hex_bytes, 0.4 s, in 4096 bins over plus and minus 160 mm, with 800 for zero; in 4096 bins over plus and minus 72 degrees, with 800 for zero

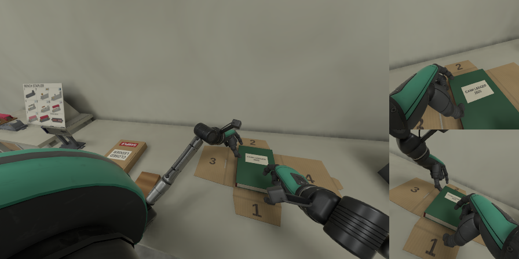R 192 406 228, -22 93 29, 29 -22 93, 46, tips 16 5 123, 15 88 124, 6 44 74, -10 40 66, -21 39 60. L 161 421 407, 54 82 -18, -32 0 -95, 45, tips 15 -7 121, 15 -90 125, 6 -44 74, -10 -40 66, -21 -39 60. Base. Camera 494, -5 59 81, 100 9 0

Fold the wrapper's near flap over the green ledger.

8A563B8FC7D17DC7EF9C180283F81D8017D38278007F37FF80180D80280A7FE7FF83B80692E81980F7E99988027FD7FA8028407A9800801813800800800800800800800800800
